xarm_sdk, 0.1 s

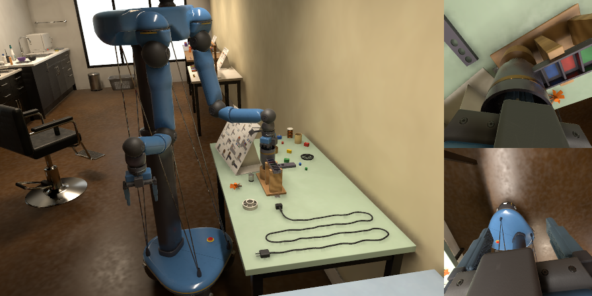R 135 -520 188, 0 0 -100, -82 -58 0, 94. L 472 107 128, -1 0 -100, -17 -99 0, 3. Base. Camera 883 -1447 886, -36 84 -40, 93 37 -5
right.set_servo_cartesian([135.1, -520.1, 187.5, 180.0, 0.1, -54.8])
right.set_gripper_position(850)
left.set_servo_cartesian([472.3, 106.8, 128.3, 179.9, 0.4, -9.9])
left.set_gripper_position(32)
base.move(0.0, 0.0, 0.0)

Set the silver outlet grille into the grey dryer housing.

right.set_servo_cartesian([135.0, -520.2, 187.4, 180.0, 0.2, -54.8])
left.set_servo_cartesian([472.1, 105.8, 120.0, 179.9, 0.2, -9.9])
left.set_gripper_position(72)
base.move(0.1, -0.2, 0.0)
